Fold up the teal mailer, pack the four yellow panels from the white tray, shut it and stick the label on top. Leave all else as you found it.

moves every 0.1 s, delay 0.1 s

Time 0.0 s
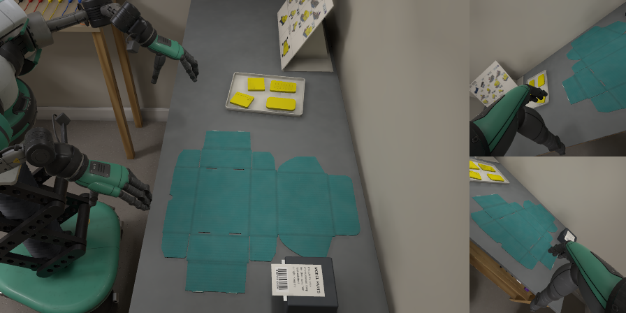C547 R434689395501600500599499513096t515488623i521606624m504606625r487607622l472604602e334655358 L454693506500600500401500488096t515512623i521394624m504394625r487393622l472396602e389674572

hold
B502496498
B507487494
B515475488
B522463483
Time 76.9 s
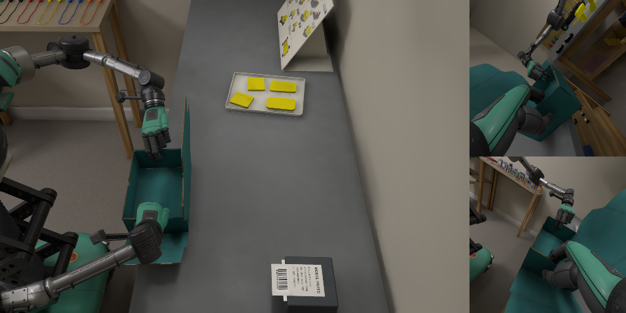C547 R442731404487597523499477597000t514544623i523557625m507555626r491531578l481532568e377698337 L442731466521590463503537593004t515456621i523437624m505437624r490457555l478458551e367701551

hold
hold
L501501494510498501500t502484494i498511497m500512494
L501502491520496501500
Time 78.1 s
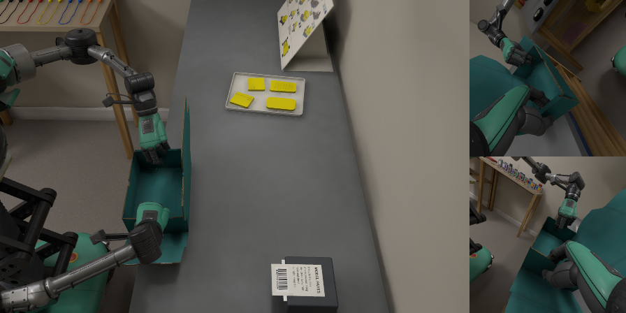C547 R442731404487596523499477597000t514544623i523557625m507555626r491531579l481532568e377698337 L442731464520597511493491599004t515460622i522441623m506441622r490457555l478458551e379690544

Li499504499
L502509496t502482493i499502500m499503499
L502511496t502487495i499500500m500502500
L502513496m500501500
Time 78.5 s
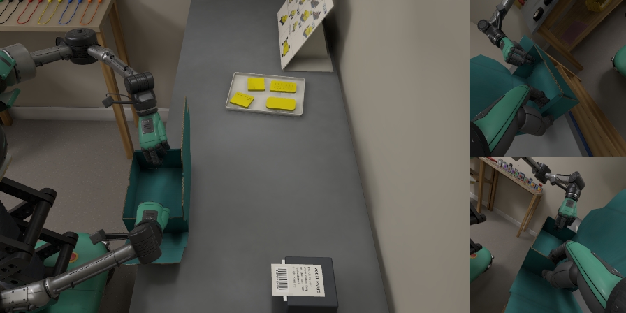C547 R442731404487597523499477597000t514544623i523557625m507555626r491531579l481532568e377698337 L442731464521597511492491599005t515460622i523440623m506440622r490457555l478458551e379690544

L502513497500501501500t503488496m500500501
L502511497t503490496i501499500
L502513497t502490497
L502515497500500501500t502491497m500499500
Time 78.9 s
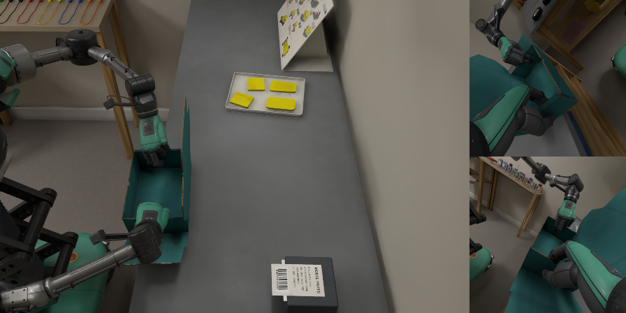C547 R442731404487597523499477597000t514544623i523557625m507555626r491531579l481532568e377698337 L442733464521597510493491599006t514461623i522440623m506440623r490456555l478458550e379691544

L501516498i500499501
L501517499500500502500
hold
Lt501490497
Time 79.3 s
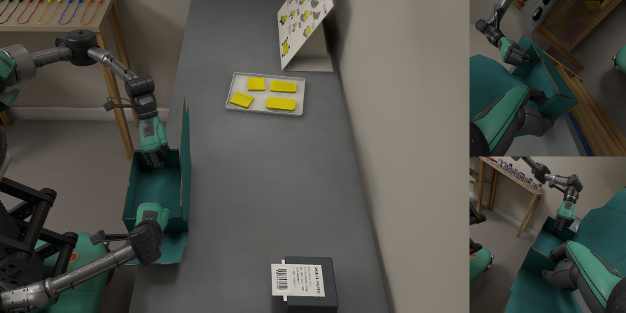C547 R442731404487597523499477597000t514544623i523557625m507555626r491531579l481532568e377698337 L442734464522597510493492599010t515463623i523438624m506439623r490457554l478458550e378692544

hold
hold
hold
R503502500500500500500 L503502500500500500500
hold
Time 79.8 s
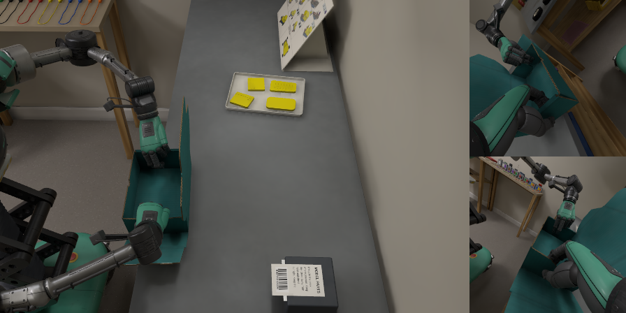C547 R442731404487597523499477597000t514544623i523557625m507555626r491531579l481532568e377698337 L442734463522597509493492599010t515463624i523438624m506439623r490457554l478458550e378692544

Lt501488497i500501500m500501500
hold
hold
L499511499500500503500
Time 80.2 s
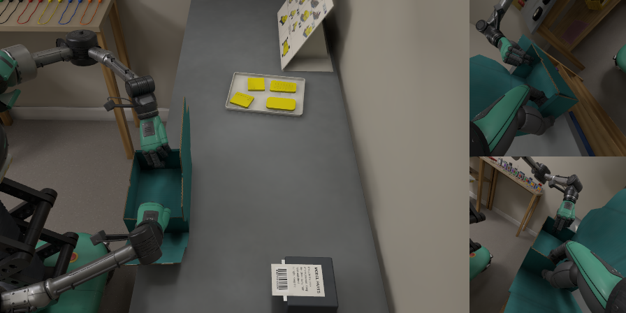C547 R443731404488597523499477597000t515544623i523557625m507555627r491532581l482532568e376698337 L443734464523597509493492599008t515462624i523439624m506439623r490456555l478458550e378692545

L498517498500499504500t501490496
L497518499
hold
hold
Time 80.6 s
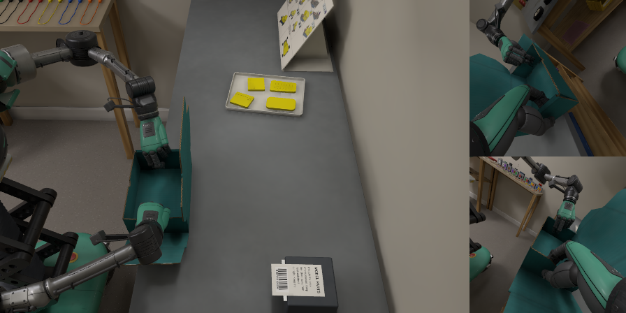C547 R442731404488597523499477597000t515544623i523557625m507555627r491532581l482532568e377698337 L443734463522597509493492599009t515463624i523439624m506439623r490457554l478458550e378692544

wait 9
Rt502514494i499493497m499493497 L497514501t502483494i500503499m500503499
R501502500500500502500t500501500i500499500m500499500 L497510501t502481493
Rt500499500i500501500m500501500 Lt503480493i500504499m500504499
R500501500t500498500i500502500m500502500 L498510500t503481493
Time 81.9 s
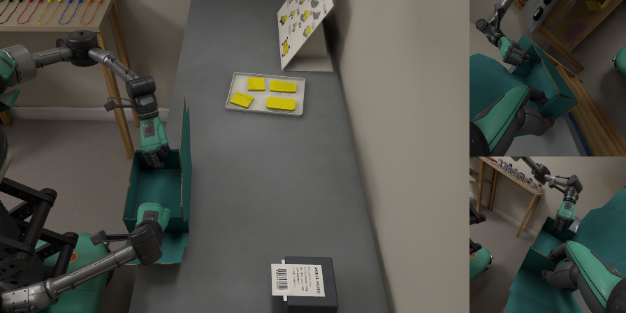C547 R442731404487596523499477597000t515543624i524558626m506556627r491532581l482532568e377698337 L442734463521597510493492599006t514462624i523441623m506441623r490456554l478458550e378692544

R500500500m500502499 L498510500500500502500
R501497499t500497500i500503500m500503500r500500499l500500499
R504484496t501489500i500508500m500507499r500503492l499503496
R506469491t501484501i500513500m500512499r500504491l499503495
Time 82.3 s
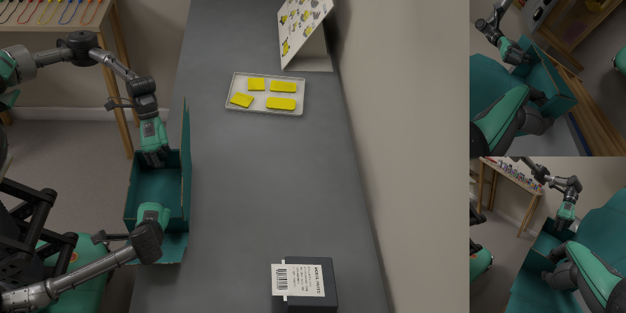C547 R442730403486596523499477597005t514540624i524560626m507559627r491532580l482532568e377698337 L442734463521597510493492599006t514462624i523441624m506441623r490456554l478458550e378692544

R506459482498501495500t500481501i500516500m500515499r500505491l498505494
R505456472495503490500t500481501i500517500m500517500r499505493l499503498
R504459462493506485500t500481500i500517500m500516500e481478476
R502467456493507483500i500510500l500501499e473481472
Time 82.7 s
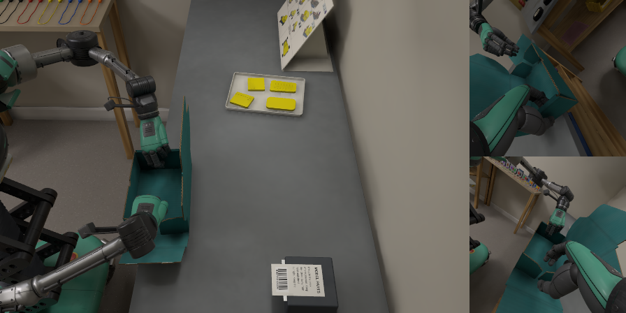C547 R445713395496598519500481598045t515518625i524579626m507577626r490538569l480537562e376692334 L442734463521597509493492599006t514462624i523441624m506441623r490456554l478458550e378692544

R501482449498507486500i500504499e471491474
R501496444504506493500r500501499e472499479
R502507441509505498500i500499500
R502511443512504500500l500501499
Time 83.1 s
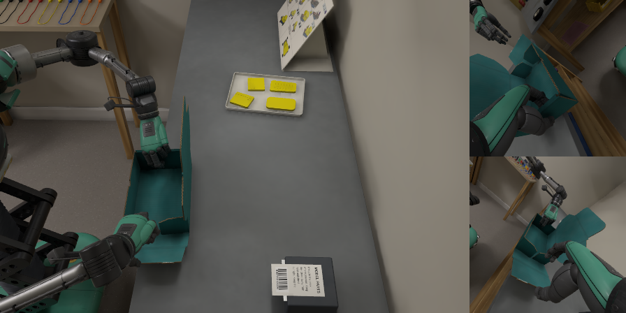C547 R446706376514598517506482598062t515508625i524586625m507585626r490540567l479538561e365687324 L442734463521597509493492599006t514462624i523441624m506441623r490456554l478458550e378692544

R501511453511503501500r500500499
R500509466508503502500
R501505483
R501503494
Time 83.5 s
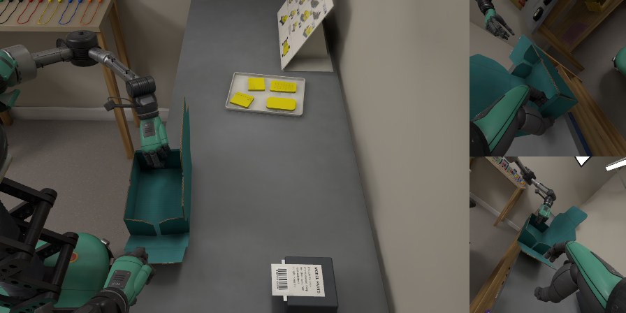C547 R446710356514594532512467594063t515508625i524585626m507585626r490540566l479539560e360690321 L442734463521597509493492599006t514462624i523441624m506442623r490456554l478458550e378692544

hold
hold
hold
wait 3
R501513500504499500500
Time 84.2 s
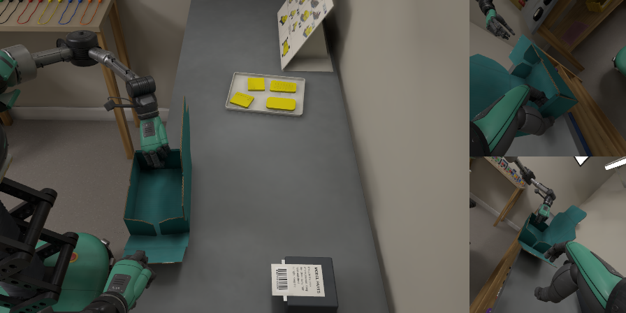C547 R446710356514594531512467594063t515508625i524585626m507585626r490540566l479539560e360690321 L442734463521597509493492599006t514462624i523441624m506441623r490456554l478458550e378692544

R501527500508499500500
R502540499511498500500
R502541502511498500500e504517506
R502529516510497500500e504513506
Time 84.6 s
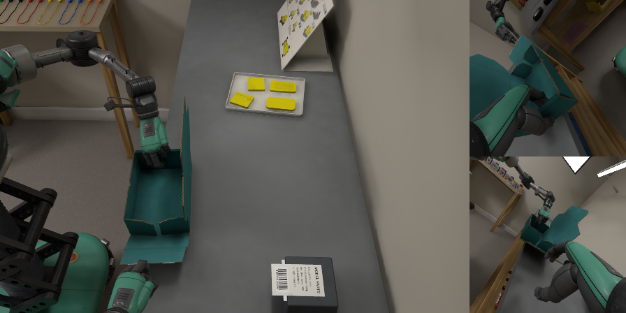C547 R446719356513591540510459590063t515508625i524585626m507585626r490540566l479539560e360694322 L442734463521597509493492599006t514462624i523441624m506441623r490456554l478458550e378692544

R502510530507496499500
R502493538504495498500
R502484540502494498500m500503500
R503483545500493497500m500505501
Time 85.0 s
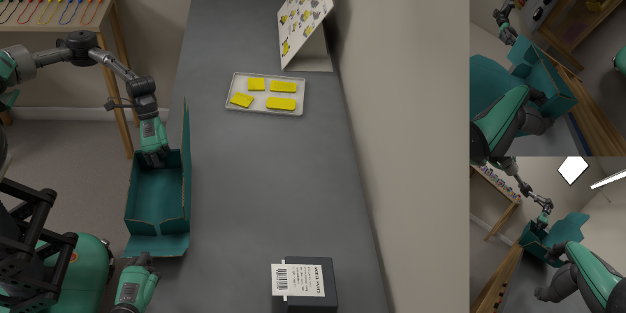C547 R447723367512585552504447585061t515508625i523585626m506582625r490540566l479539560e361698324 L442734463521597510493492599006t514462624i523441624m506442623r490456554l478458550e378692544

R504479543500492496500m500504500
R503480542498493496500m500502500e513495508
R502484542497494497500e513494508
R501490536497496497500
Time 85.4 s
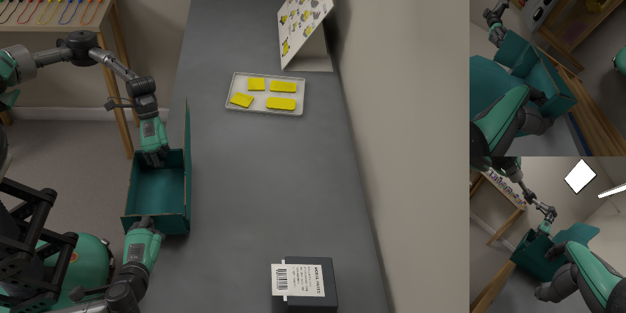C547 R447715385511585552492448585063t515508625i524585626m506587625r490540566l479539560e366698327 L442734463521597509493492599006t514462624i523441624m506442623r490456554l478458550e378692544

R501496526498497498500
R501498514499498499500m501500500
Rm500499500
Ri500501500
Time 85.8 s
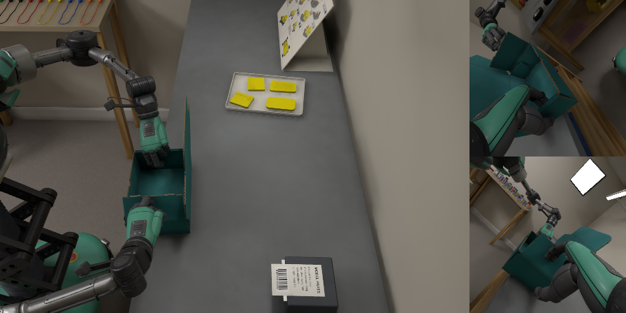C547 R447713394511586550488451586063t515508625i524585626m507587625r490540566l479539560e369697329 L442734463521597509493492599006t514462624i523441624m506442623r490456554l478458550e378692544

hold
R501500501t500502500i500498500m500497500
R502500504500500499500t500508500i500492500m500492500
R503500509500499498500t500512500i500488500m500488500
R502502512t500511500i500488500m500488500
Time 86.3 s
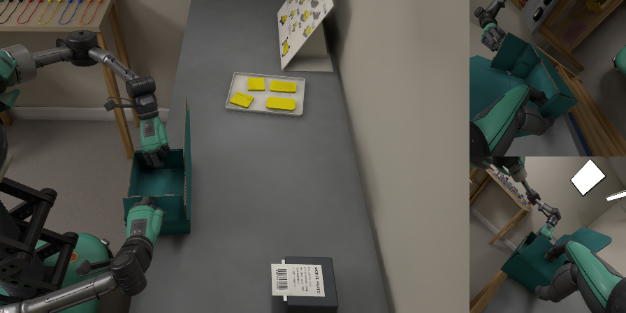C547 R447713395512585551487451586054t515512625i524580626m506581625r490540566l479539560e370697330 L442734463521597509493492599006t514462624i523441624m506442623r490456554l478458550e378692544

R501505514t500510500i500495500m500489500
R500507513499501500500t500503500i500495500m500495500
R500508512498501500500t500503500m500497500
R500508511497500500500t500500499i500499500
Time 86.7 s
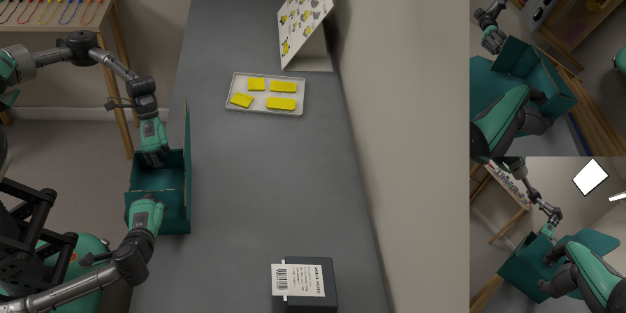C547 R447714400513586550487452586033t515522625i524570625m506569625r490540566l479539560e370699331 L442734463521597509493492599006t514462624i523441624m506442623r490456554l478458550e378692544

R500509510t500506499i500498499m500496499r500500499l500500499
R500509509498500500500t501511498i500496499m500494498r500500497l500500497
R500510508498501500500t501513497i500495499m500494498l501500497
R500511507497501500500t501509498r500500497
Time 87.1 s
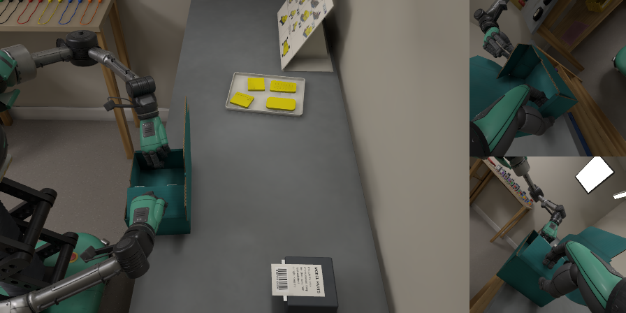C547 R447717404513587548486454588021t516529623i523566624m506565624r490540564l479539558e371699332 L442734463521597510493492599006t514462624i523441624m506442623r490456554l478458550e378692544

R500512505t499494502i500504502m500505502r500500502l500500502
R500511504498500500500r500500502l500500502
R500509504497500500500i501505501
R500509504493501500500r500500501l500500501e501493498
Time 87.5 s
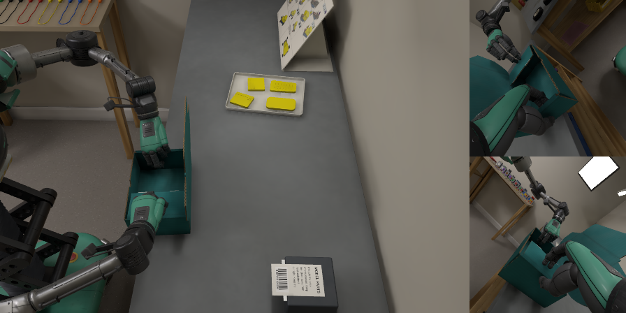C547 R447720406514588545487456589025t515527624i523568626m506568625r490540565l479539559e371700332 L442734463521597510493492599006t514462624i523441624m506442623r490456554l478458550e378692544

R499509503488502500500i501502500
R499510502486502500500
R499510502486502500500
R500508501491502500500m500499500
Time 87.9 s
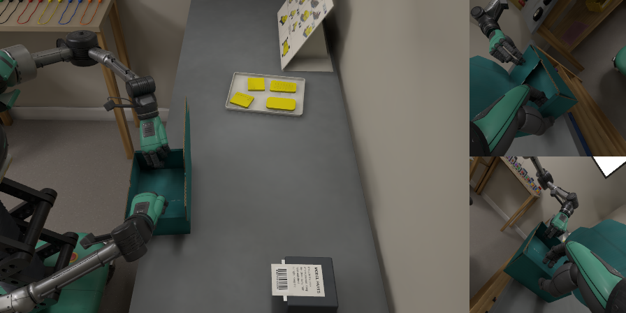C547 R446723406515594531489470595029t515526625i524570626m506569626r490540566l478539559e372697331 L442734463521597510493492599006t514462624i523441624m506442623r490456554l478458550e378692544

Ri500499500
R501503499499500500500
Ri500498500
Rm500498499
R501503499498500500500t500506500i500499500m500499500
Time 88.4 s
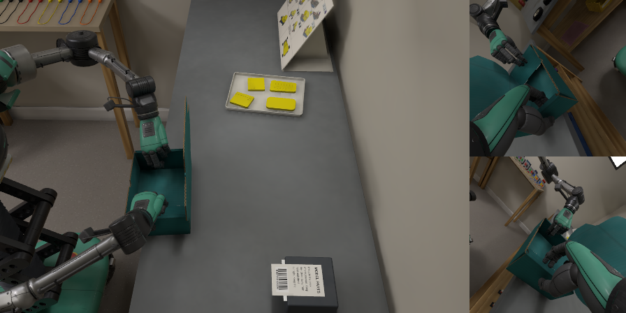C547 R446724407516595525490476597030t515525625i524570626m506569626r490540566l478539560e372696331 L442734463521597510493492599006t514462624i523441624m506442623r490456554l478458550e378692544

R501504499494501499500
R500505499490501498500t500506500
R500507499487502498500t500506500
R500508500485502498500t500505500
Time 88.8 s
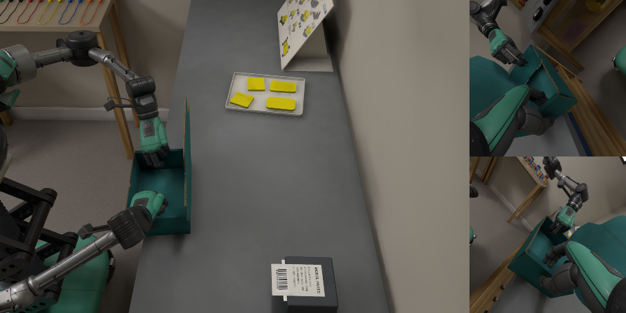C547 R446724406518597519491483598024t515531625i524570626m506569626r490540566l478539560e373694331 L442734463521597509493492599006t514462624i523441624m506442623r490456554l478458550e378692544

R500509501484502498500t500505500
R500509501486502499500t500504498i499496499m500497499
R501508501489502499500t501507497i499494499m500495498r500501499l501500499
R501506500492502500500t501509497i499493499m500494499r500501498l501500498
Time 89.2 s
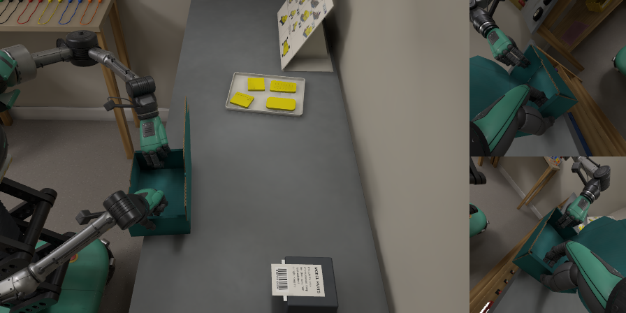C547 R445727406521598498494503600020t515535625i524570626m506569625r490540566l478539560e375691333 L442734463521597509493492599006t514462624i523441624m506442623r490456554l478458550e378692544

Rt502509497m500496499l501500497
Rt502510497m500496499r500500497
Rt502512497i500495499
Rt502513496m500495499r500501498l500501498
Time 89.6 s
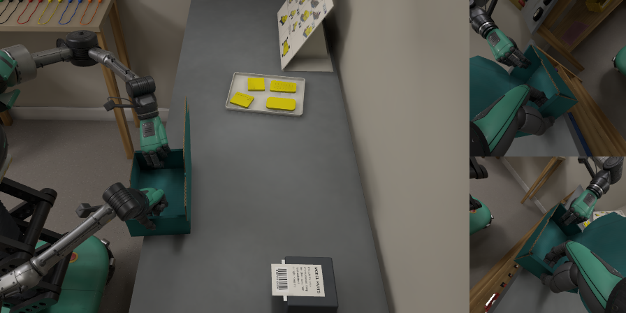C547 R445727406522597491496510599016t514536624i523567625m506566624r490540563l479539557e376690334 L442734463521597509493492599006t514462624i523441624m506442623r490456554l478458550e378692544

hold
Rt502514495i499493498m500494498r500501498
Rt503516494m500493498l500500499
hold
Rt503518494i499492498m500492498r500500499
hold
R501504499503499501500t503520493i499491498m499491497r500501499l500501499
R501504497510498501500t503521492r499501498
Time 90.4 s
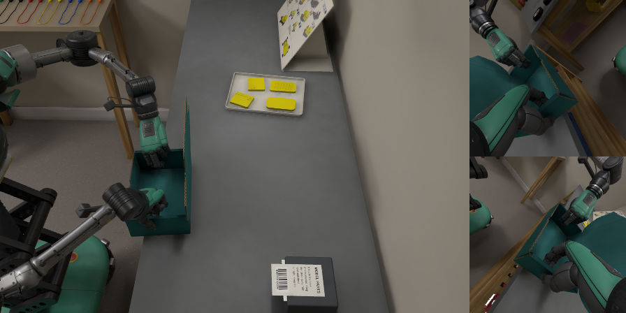C547 R446727406522597492496509599015t515536624i524567625m506566625r490541560l479540554e376690334 L442734463521597509493492599006t514462624i523441624m506442623r490456554l478458550e378692544

R501505496516497501500t503522491i499490497m499490496l500501499
R502505495519496501500
R502505496517496501500t504522490i498488496m500489496r500500499l500500499e491511495
hold
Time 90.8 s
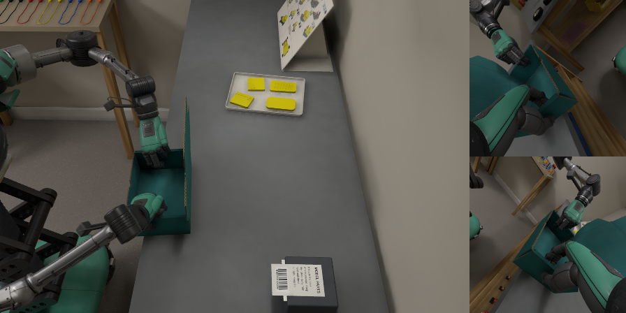C547 R446728405521597514491487599013t514539623i524567625m506566625r490542558l478541553e372694331 L442734463521597510493492599006t514462624i523441624m506442623r490456554l478458550e378692544

Rt504522491i498486496m500487495
R501503502501500501500
Rt504523490i498485495m499486494r500501499l501501499
Rt504524489i498484495m499486494
R501504501504499501500
R501504499511497501500
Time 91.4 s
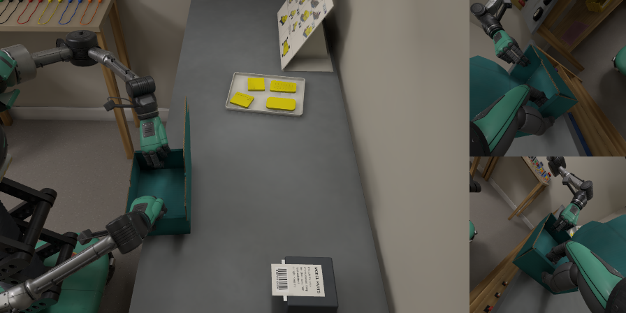C547 R446728405520596519490482598012t514540623i523567625m506566625r490543557l478542552e371695330 L442734463521597510493492599006t514462624i523441624m506442623r490456554l478458550e378692544

R501505498518496501500
R502506498520496501500
R501505499517497501500m500485493r500500499l500500499
R501504501510498501500t505521491
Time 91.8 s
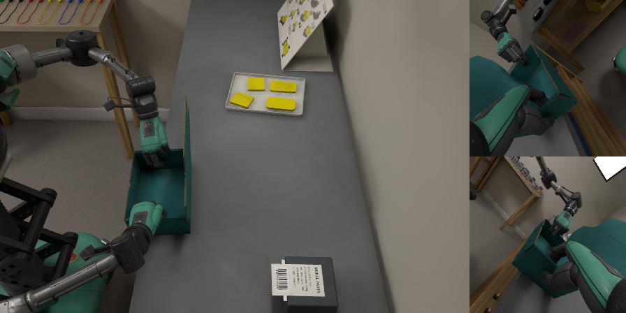C547 R446728404518592535487467593011t514541622i523567625m505567626r490543557l479542552e369700330 L442734463521597510493492599006t514462624i523441624m506442623r490456554l478458550e378692544

hold
hold
hold
hold
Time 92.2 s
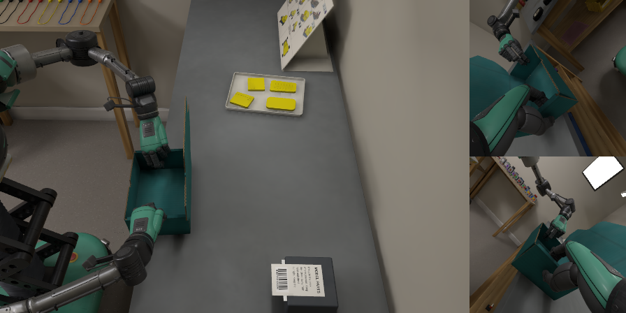C547 R446728404517587546485456589007t514543621i523565625m506565625r490543556l478542551e368702330 L442734463521597510493492599006t514462624i523441624m506442623r490456554l478458550e378692544

R500503505491501500500
R500503508480503500500
R500504510474504499500t504518492e510478501
R500506510474505499500e513478504
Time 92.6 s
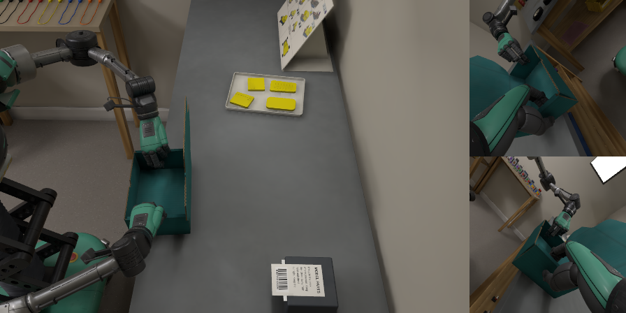C547 R446728404518593533487469594005t514543622i523562624m506563624r490543556l478542551e369699330 L442734463521597510493492599006t514462624i523441624m506442623r490456554l478458550e378692544

R500508510474505500500t504520491i499491497m500491496
R500509510475505500500
R501510507484503500500t504524489m500493498
R501509505493501500500
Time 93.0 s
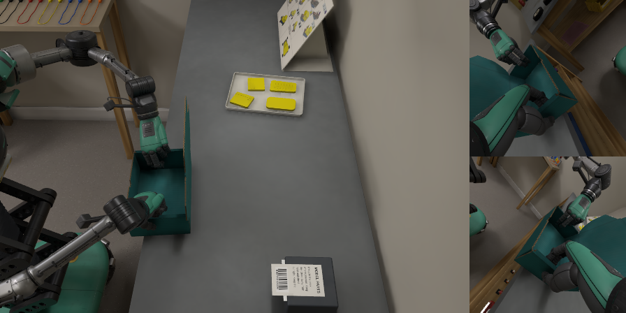C547 R446728405522598497495504600004t514540623i522559623m506559621r490543556l478542551e375691333 L442734463521597510493492599006t514462624i523441624m506442623r490456554l478458550e378692544

hold
hold
R501512503t504524489i500496499m500496499
R501514503t504520492i500498500m500498500
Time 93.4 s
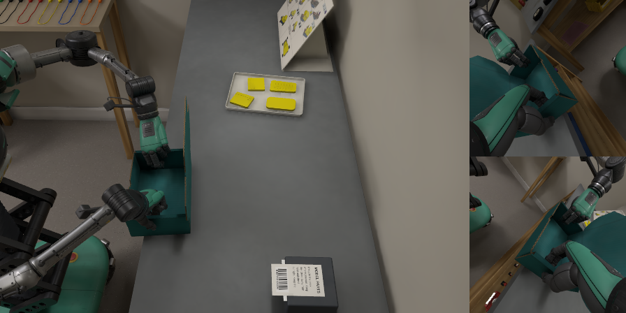C547 R446728406523597491496510599004t514539623i522558623m506558622r490543556l478542551e376689334 L442734463521597510493492599006t514462624i523441624m506442623r490456554l478458550e378692544

R501516503501499502500t503517493i500499500m500499500
R501517503t503515494i500501500m500500501
R501514503t503513495
R500514503t503513496m500501501
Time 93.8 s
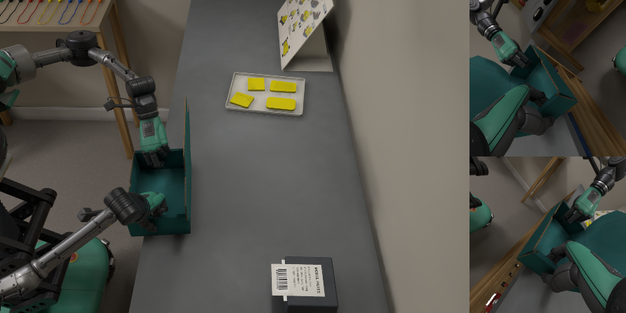C547 R446731405522597491496510599006t514539623i523559623m506559622r490543556l478542551e376691334 L442734463521597510493492599006t514462624i523441624m506442623r490456554l478458550e378692544

R500516503501500502500t503512496i500501500
R500517502t502512496m500501500
Ri500501501
Rt502512496i500501501
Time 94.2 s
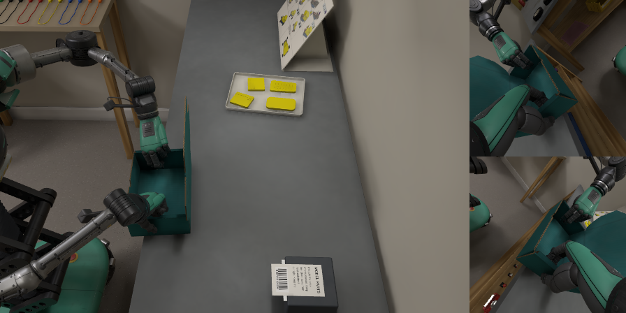C547 R446731406523597492496509600009t514537624i523560623m506560623r490543554l478542550e375691333 L442734463521597510493492599006t514462624i523441624m506442623r490456554l478458550e378692544

Rm500501500
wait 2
R503502500500500500500 L503502500500500500500
hold
R502502501 L502502500
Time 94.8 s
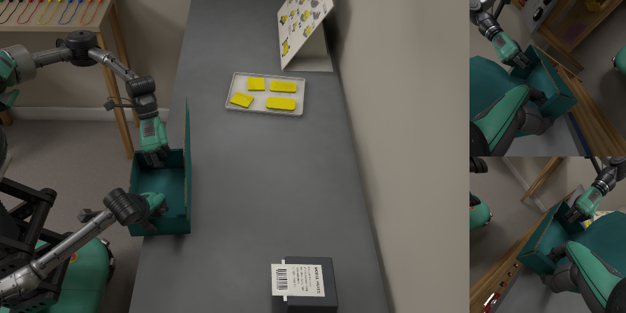C547 R446731406524597492496509599010t515537623i523561624m506561623r490543554l478542550e375691333 L442734463521597510493492599006t514462624i523441624m506441623r490456555l478458550e378692544

Rm500499500
Li499503499
hold
R500505502501500502500
R498513503501500504500
R496519503501499505500
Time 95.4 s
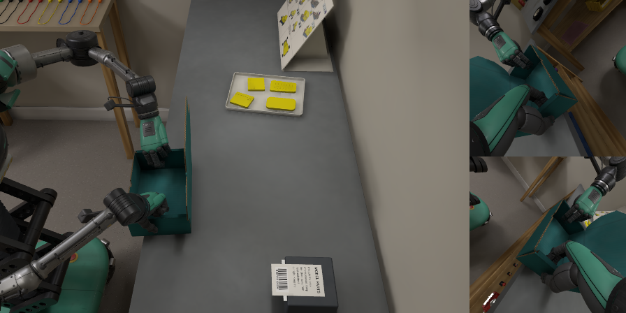C547 R446731406524597492496509600009t515537623i523561624m506560623r490543555l478542551e375691333 L443734464521597510493492599006t515461624i523441624m506441623r490456555l478458550e378692544

hold
R497519501r500500502 Lt502483493
hold
R498518500501500503500
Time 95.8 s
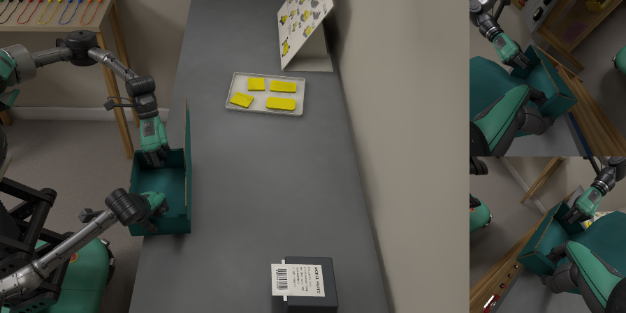C547 R446732407523597493495509600011t514535624i523561624m506560623r490543553l478542550e376691334 L442734464521597509493492599006t515461624i523441624m506441623r490456555l478458550e378692544

hold
hold
hold
R499514499t503522493i500496499m500497499r500500503l500500501 L502502498
R500510499t505530487i499491497m500492497
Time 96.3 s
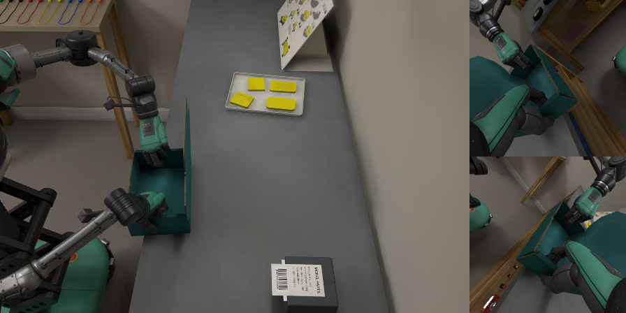C547 R446732407523597493495508600011t514535624i523561624m506560623r490543553l478542550e376692334 L442734464521597510493492599006t515461624i523441624m506441623r490456555l478458550e378692544

R500507499502500503500t505531487
R500504499t505531486i499493497m500494497
R500501499i499494498l501500500
R501498499502500503500
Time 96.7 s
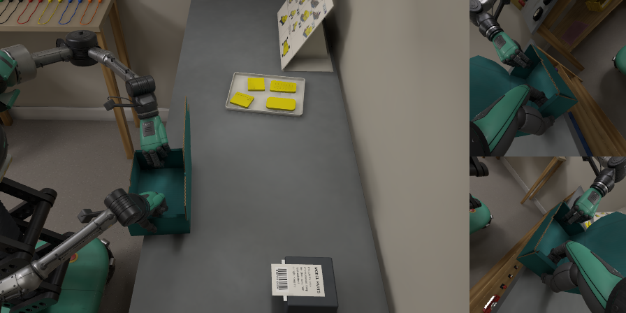C547 R445731406522597493495508600005t514537624i522557623m506557622r490543554l477542551e375692334 L442734464521597510493492599006t515462624i523441624m506441623r490456555l478458550e378692545

R501498500
Ri499493497m499493497
Lt501483493
hold
